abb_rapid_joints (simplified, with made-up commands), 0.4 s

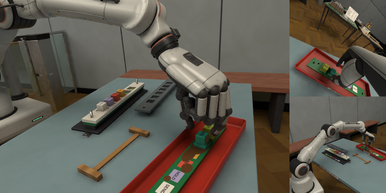R joints -13 50 52 -27 50 9, 883 173 919, 0 0 -100, 100 -4 0, 22, tips 21 36 177, 22 98 178, 8 61 105, -14 57 94, -30 55 85. Torso joints 438. Base. Camera 1041 -253 1182, -56 74 -37, 82 57 -9
MoveAbsJ [-12.8,49.6,52.3,-26.5,49.8,9.2], v10, fine, tool0;
g_MoveTo 22.3;
Set_thumb [21.3,35.8,176.7];
Set_index [21.6,97.6,178.0];
Set_middle [8.5,61.3,104.9];
Set_ring [-14.2,57.1,93.7];
Set_little [-30.1,55.4,84.6];
Set_torso [438.1];
Set_base [0.0,0.0,0.0];

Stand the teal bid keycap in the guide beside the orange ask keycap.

MoveAbsJ [-12.8,51.0,52.8,-25.7,47.5,9.3], v60, fine, tool0;
g_MoveTo 15.7;
Set_thumb [21.3,41.0,176.7];
Set_index [21.6,93.0,178.0];
Set_middle [9.1,61.7,104.7];
Set_ring [-14.3,57.1,93.3];
Set_little [-29.7,55.4,84.7];
Set_base [-0.1,0.0,0.0];
